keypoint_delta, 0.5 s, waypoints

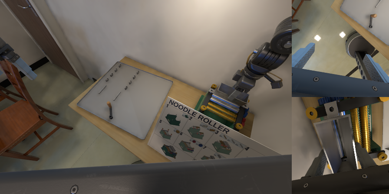R 415 474 345, 0 100 0, -56 0 -83, 61. L -417 282 279, 0 100 0, 99 0 -12, 110. Base. Head -3 56. Camera 676, 0 83 56, 100 0 0

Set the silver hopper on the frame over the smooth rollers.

R502506498495500492505500508 L501500500498500499498498498 B500500500
